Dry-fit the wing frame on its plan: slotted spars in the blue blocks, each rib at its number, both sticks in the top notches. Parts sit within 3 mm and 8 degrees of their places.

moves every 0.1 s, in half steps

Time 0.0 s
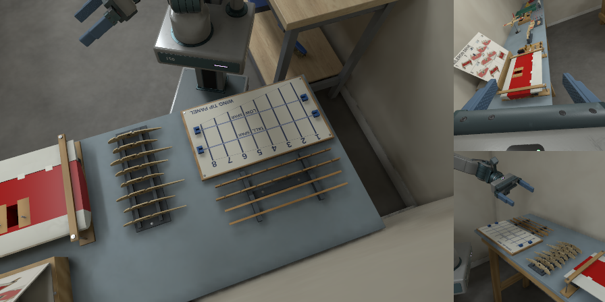C568 R421618367420536451459528587110e467574481

hold
B503500506
B511500521
B522501541
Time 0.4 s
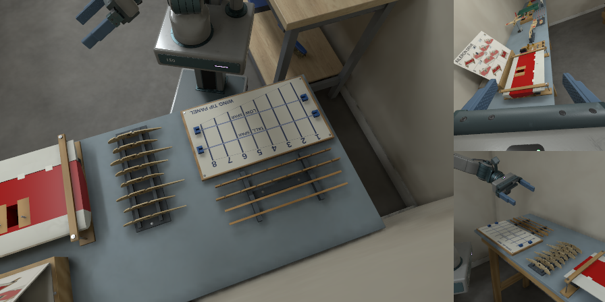C568 R423617365421535450458528586110e466574480

R501502496 B528501553
B528501552
B520501538
B510500519
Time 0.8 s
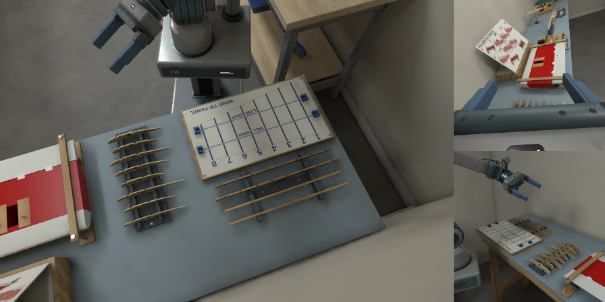C568 R438618348429536439446528579110e464574469

hold
R497498503
hold
hold
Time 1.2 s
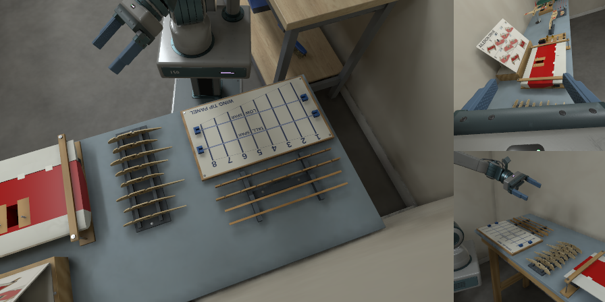C568 R438618348429536439446528579110e464574468

hold
hold
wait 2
R500500497
R504500490501502499500
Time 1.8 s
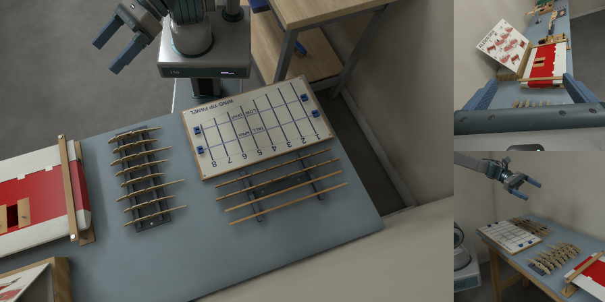C568 R437618348429536439446528579110e464574468

R511500480501504496500
R518500470503504494500e498490459
R524502462506506491500e500490443
R532506453507508490500e507490431
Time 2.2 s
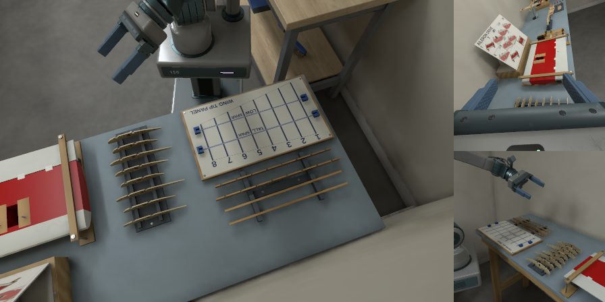C568 R441618341429541443451529582110e464572460

R543510445508510491500e515490419
R556512440510510490500e522492409
R569518439513510490500
R582524440513510490500
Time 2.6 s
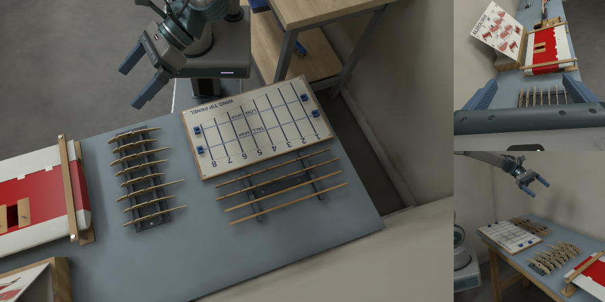C568 R454621329428550452459525588110e469571442

R597528441514510491500
R608532447516510493500e567518403
R620538455516508496500e580526410
R630540465516506496500e587534420
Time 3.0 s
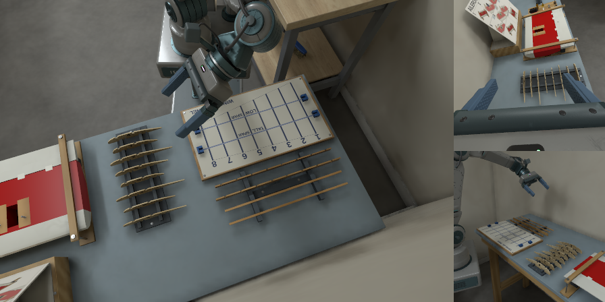C568 R477628319427558463466517592110e482574422

R631542475516506496500e589540430
R633544485514504497500e590544443
R631546495513502498500e589546453
R624544505511502500500e583546464
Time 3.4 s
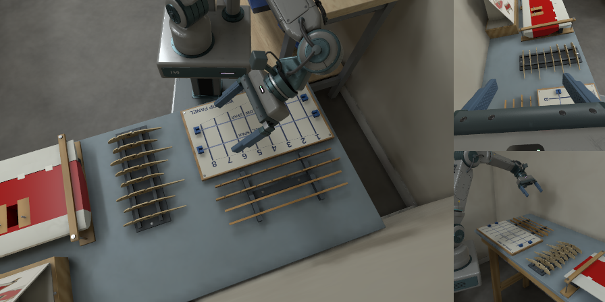C568 R504637317428562471469508595110e500583410

R613542510511500500500e576546474
R601538515510498501500e568542483
R585532516508498500500e557536491
R565524514506500500500e544530495
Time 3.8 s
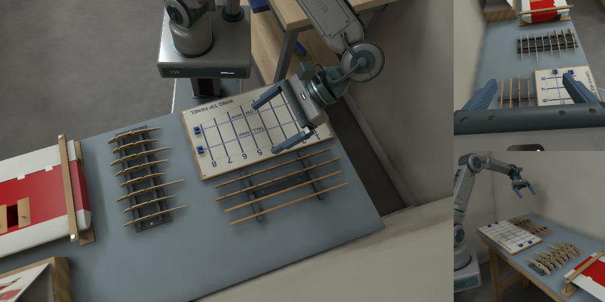C568 R522644319427564474468502595110e515592406

R545518511504500499500e531522497
R524510507
R509504503
hold
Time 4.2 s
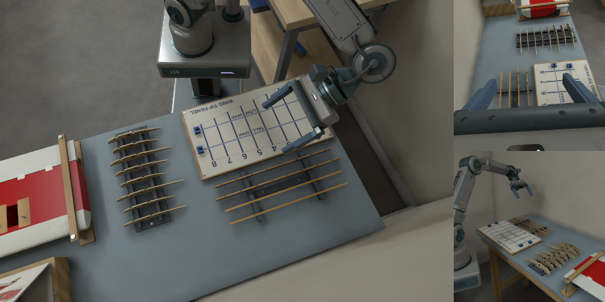C568 R529646321428564476468500595110e519595405

hold
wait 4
R497498500
hold
hold
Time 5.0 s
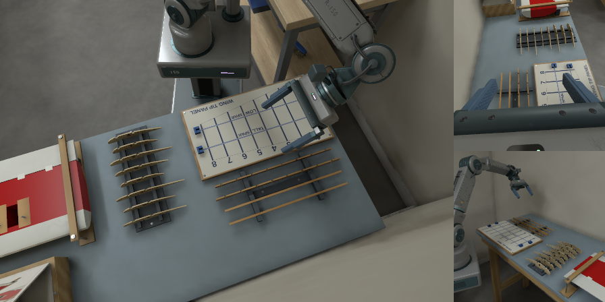C568 R528646321428565476468500595110e519595405

hold
R500514500500500500460
R500530497501498499460
R503550494501498499460
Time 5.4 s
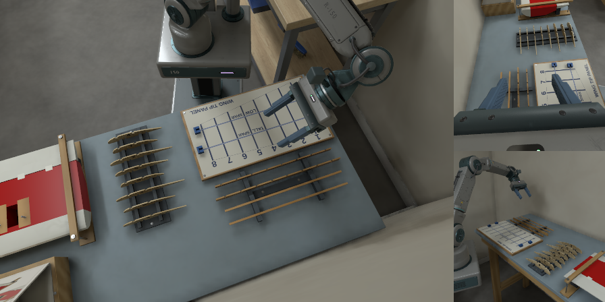C568 R528648321428565476468500595074e519595405

R503566491503500497460
R504590490501500496462
R503602489503500494500
R503608489503500494500
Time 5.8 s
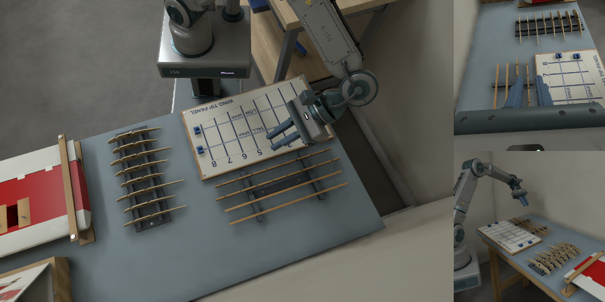C568 R529663319429566476468500595020e522599401

R501604487503500494500
R503592489503500494500
R504572493
R501550496501498496500
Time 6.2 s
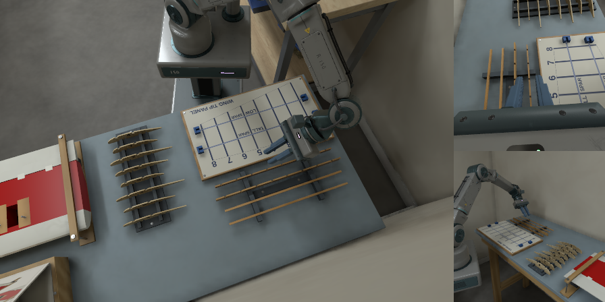C568 R529683316432569478468499595020e525606396

R500532497
R499516499
hold
hold
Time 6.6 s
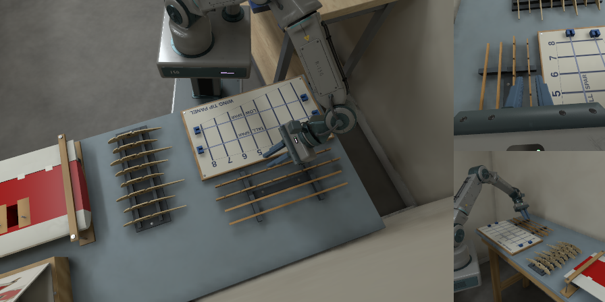C568 R529689316433570478467499594020e526607395

hold
hold
hold
R504508501501500496500
R511520503503502491500
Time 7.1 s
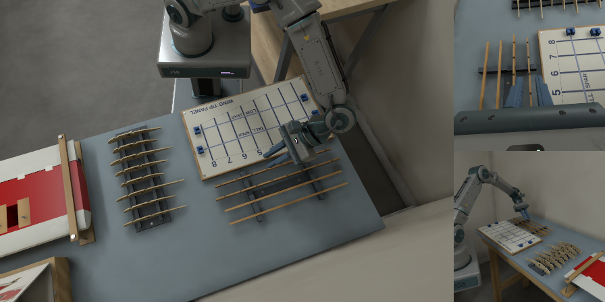C568 R530690316433571478467499594020e526607395

R517536506504502487500
R524550507506500483500
R526556508506500480500
R524558507506500480500
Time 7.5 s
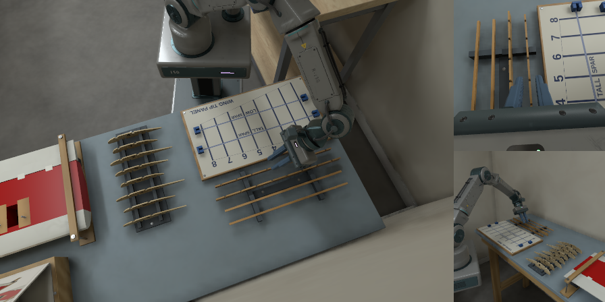C568 R534699317441579481468499595020e525609392

R517554506506500486500
R510546504503500491500
R504534501
R500524500e511512500
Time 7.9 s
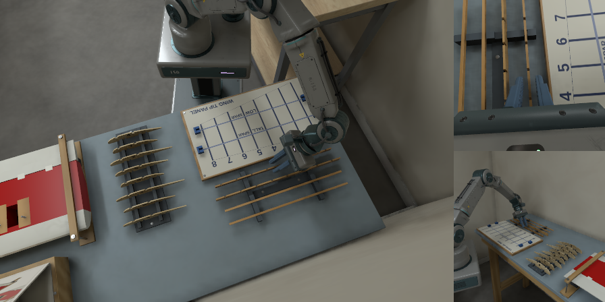C568 R537709318447583482468500595020e526612390

hold
R500504500
hold
R500500500500500500480
hold
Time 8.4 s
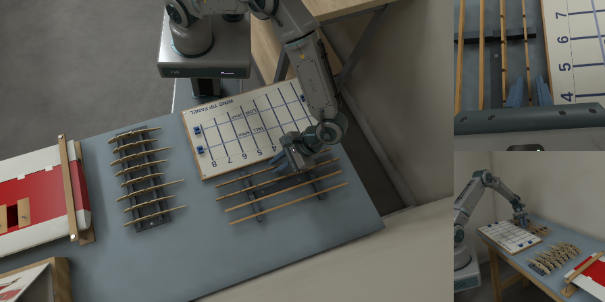C568 R537710318447583482468499595020e527613390

hold
hold
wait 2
R500486500
R499472501
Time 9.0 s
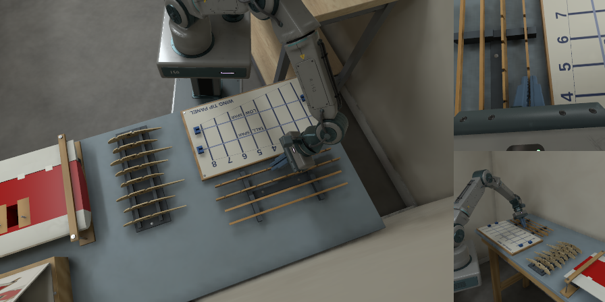C568 R537709318447583483468499595003e527613390

R497456509
R492450520
R485452544
R476460567
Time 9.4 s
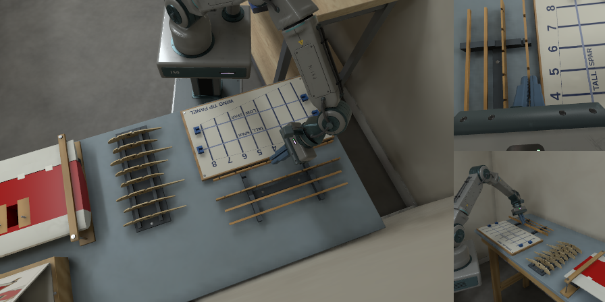C568 R535700322447583482468500595003e523605395

R470474588
R465486598
R464496602
R465500604501500501500
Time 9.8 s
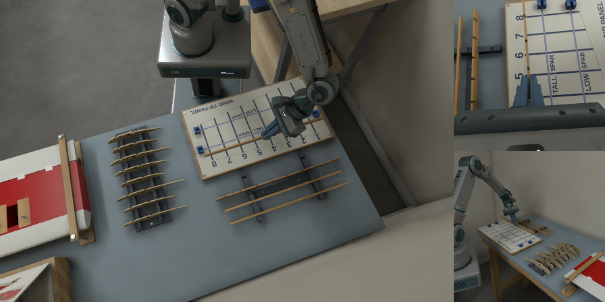C568 R529696341447583482468500595003e517593407

R465504601
R467506596
R471510581
R478516562
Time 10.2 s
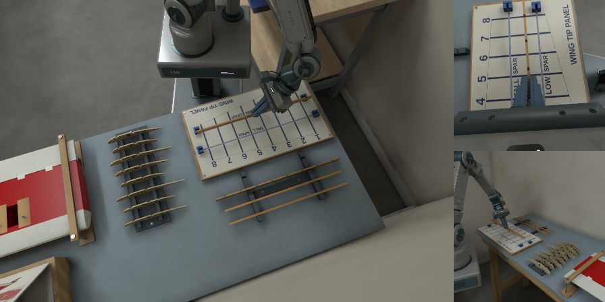C568 R522698361447583482467500594003e512586417

R489520537
R496520518
R499514504
hold
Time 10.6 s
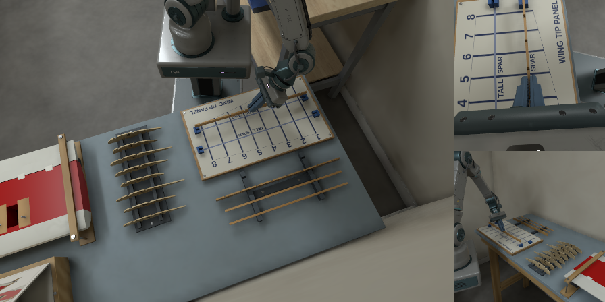C568 R520701366446583483468499595003e512586418

hold
hold
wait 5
R503502500
R504506499
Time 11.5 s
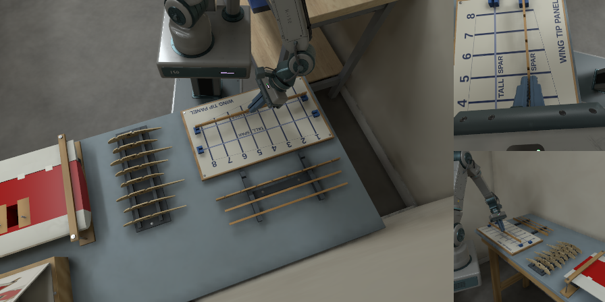C568 R521702366447583483468499595003e512586417

R504510499e513506501
R500512500
R499510501
R497510500
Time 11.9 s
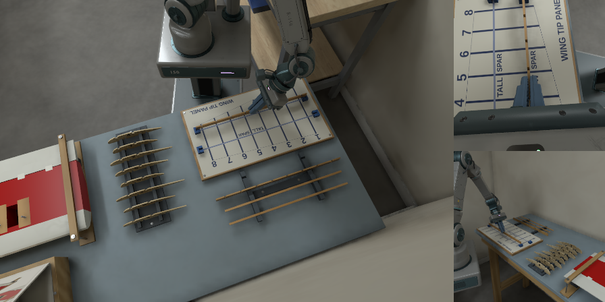C568 R521704365447583483468499595003e514587417

R500510500
R500510500
R500510500
R500510500
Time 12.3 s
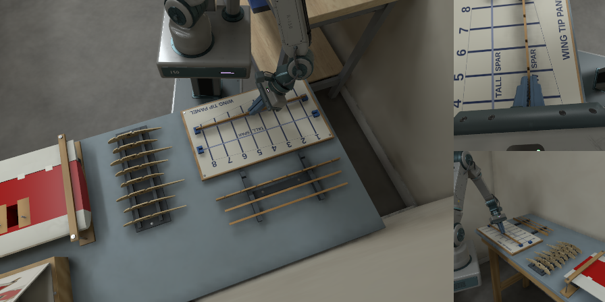C568 R521706365447583483468499595003e515588417

R500512500
R500510500
R500508500
hold
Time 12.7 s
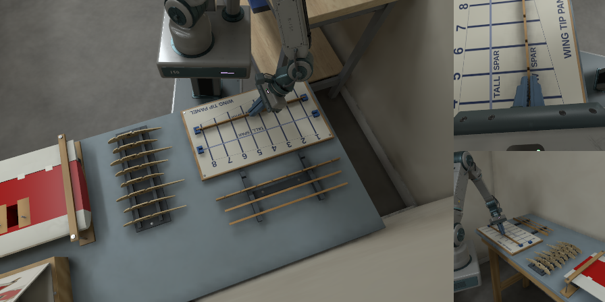C568 R521708365446583483468499595003e517589416

hold
R500502500500500500517
hold
hold
hold
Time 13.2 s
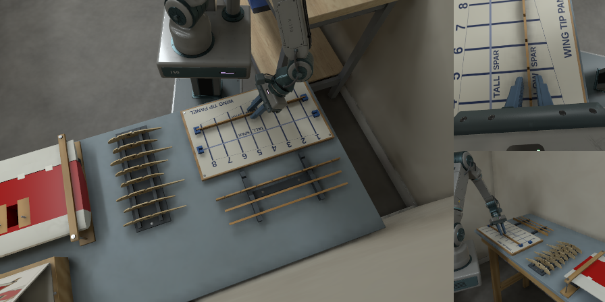C568 R521708365446583483468499595020e517589416

hold
hold
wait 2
R500496500
R500486500
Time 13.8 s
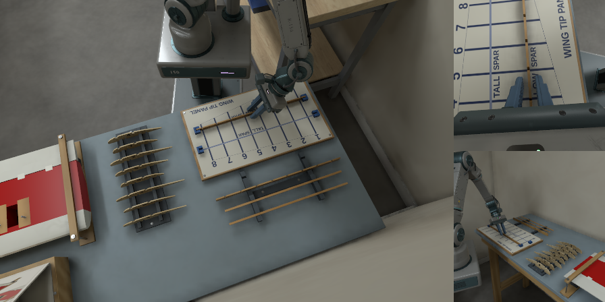C568 R521708365446583483468499595020e517589416

R500472500
R500454497
R501440490
R504438470499500501500
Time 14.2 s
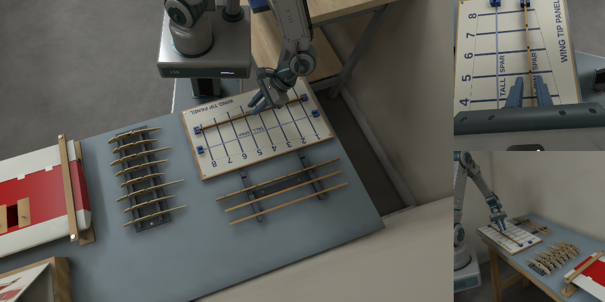C568 R521699365447583482468499595020e512585418

R510444448499500504500
R515456422497500509500
R518470405497500509500
R519484395496500510500
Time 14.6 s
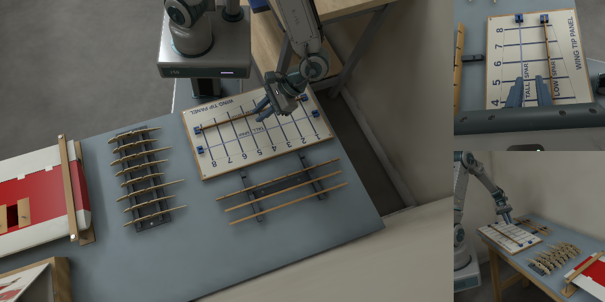C568 R524690350443580481468499595020e513587414

R522492392496500510500
R522496392496500510500e546558444
R522498392497500509500e543562445
R520498397497500509500
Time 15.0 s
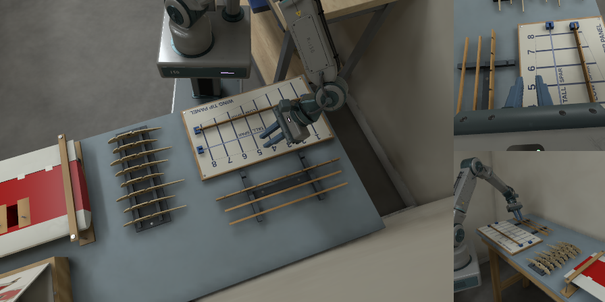C568 R528689328438576480468499595020e522599402

R519500401496500510500
R518500414496498507500
R514498429497498506500
R510498450
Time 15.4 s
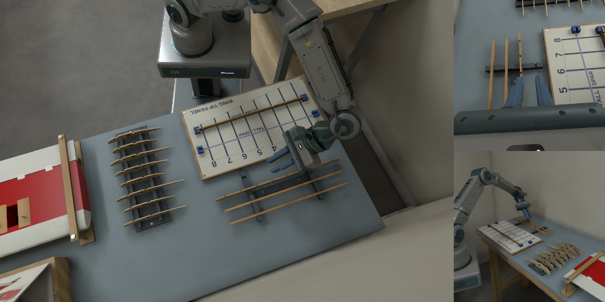C568 R532689310434572479468499595020e526612391

R505500469497500503500
R503500486
hold
hold
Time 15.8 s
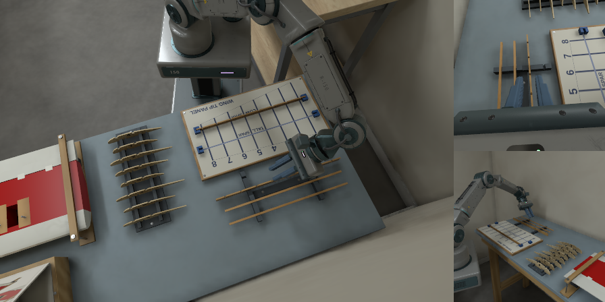C568 R533689306433571478468499595020e527615388

hold
R506510503500500497500
R511522503503500494500
R518538507506500489500
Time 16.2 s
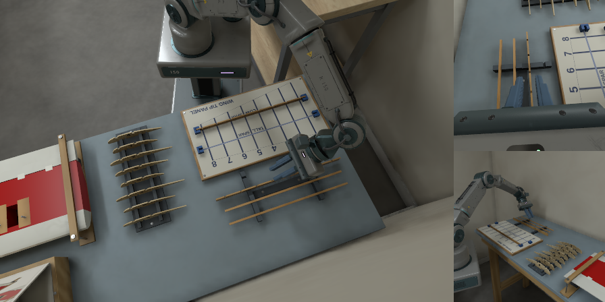C568 R534691307434572478468499595020e528616388

R523548508506500483500
R524556510507500482500
R523558508506500483500
R517554506503500489500
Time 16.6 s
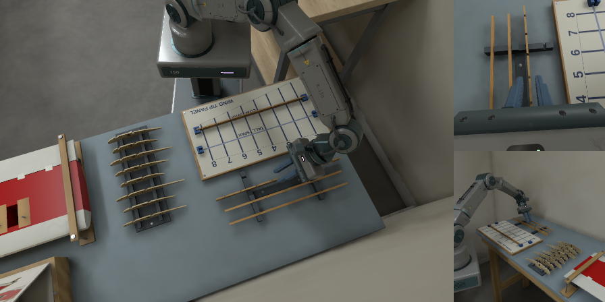C568 R539701308443580482468499595020e527618386

R509544503501500493500
R504532501
R500524500
R500512500
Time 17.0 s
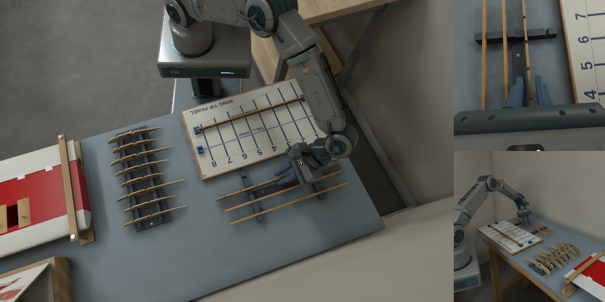C568 R540709308446582482468499595020e528621384

hold
hold
R500498500500500500480
hold
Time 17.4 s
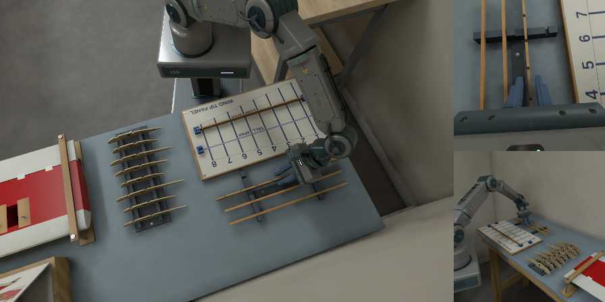C568 R540709308446582482468499595014e528621384

hold
hold
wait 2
R500486500
R499470501
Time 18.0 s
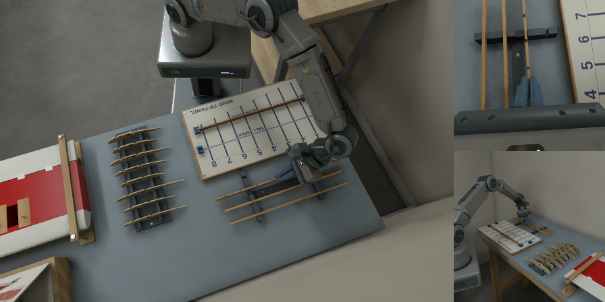C568 R540708308446582482468499595003e528621384

R496454510
R490448524
R483452551
R475462577
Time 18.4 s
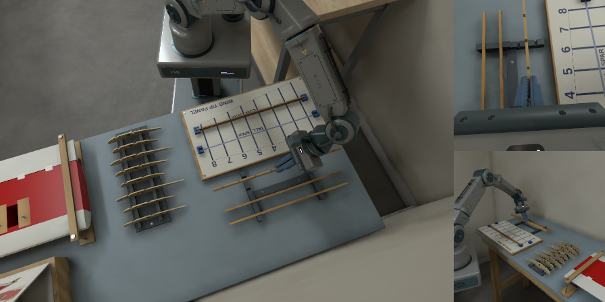C568 R538698315446582482468500595003e525612389

R468478595
R465492604
R464502608e479440567
R465506606e481450562
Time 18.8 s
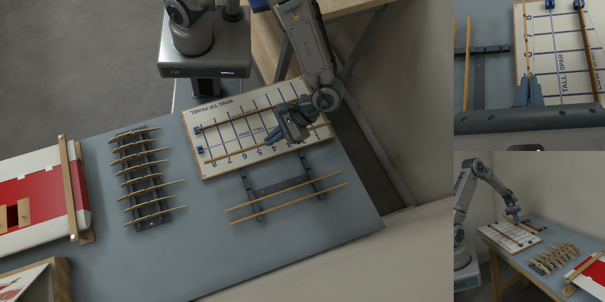C568 R531697337446582482468500595003e520597402

R471516589
R476524567
R488528538
R494526517
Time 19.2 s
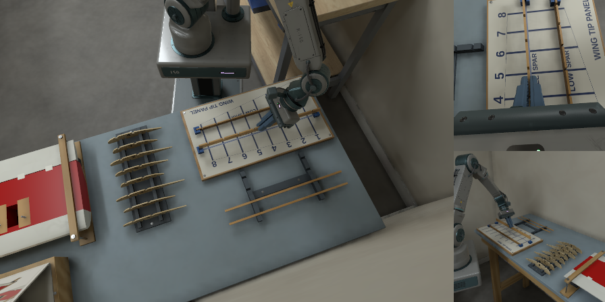C568 R527700348446582482468500595003e518592410

R499516504
hold
R500500500
hold
